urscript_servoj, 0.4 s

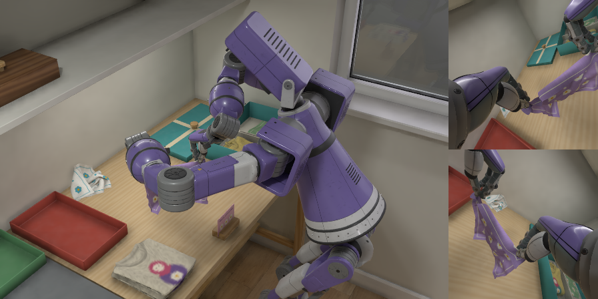R joints 128 0 -100 120 65 -109 131, 390 67 220, 11 -9 -99, 96 -26 13, 0, tips 17 39 125, 22 51 126, 8 50 127, -12 47 122. L joints 130 69 -108 110 103 -39 -16, 514 210 221, 11 -9 -99, -64 76 -14, 0, tips 13 -40 125, 22 -49 125, 9 -51 127, -13 -47 121. Torso joints 428. Base. Camera -444 1368 1281, 41 -73 -55, -87 -49 0
servoj([2.2338, -0.0025, -1.7446, 2.0918, 1.1395, -1.8951, 2.2890]) # right
rq_move(255) # right
set_thumb([0.017, 0.039, 0.125]) # right
set_index([0.022, 0.051, 0.126]) # right
set_middle([0.008, 0.050, 0.127]) # right
set_ring([-0.012, 0.047, 0.122]) # right
servoj([2.2641, 1.2128, -1.8908, 1.9170, 1.7920, -0.6805, -0.2819]) # left
rq_move(255) # left
set_thumb([0.013, -0.040, 0.125]) # left
set_index([0.022, -0.049, 0.125]) # left
set_middle([0.009, -0.051, 0.127]) # left
set_ring([-0.013, -0.047, 0.121]) # left
set_torso([0.428])
set_base([0.000, 0.000, 0.0000])

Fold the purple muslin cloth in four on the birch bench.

servoj([2.4241, -0.0254, -1.7253, 2.1507, 1.2913, -1.8275, 2.3003]) # right
set_thumb([0.019, 0.072, 0.108]) # right
set_index([0.019, 0.031, 0.116]) # right
set_middle([0.005, 0.037, 0.120]) # right
servoj([2.3644, 1.3320, -1.8692, 2.0470, 1.7452, -0.7519, -0.1584]) # left
set_thumb([0.019, -0.073, 0.108]) # left
set_index([0.018, -0.029, 0.116]) # left
set_middle([0.005, -0.038, 0.120]) # left
set_ring([-0.013, -0.047, 0.122]) # left
set_torso([0.425])
set_base([0.000, 0.000, 0.0001])
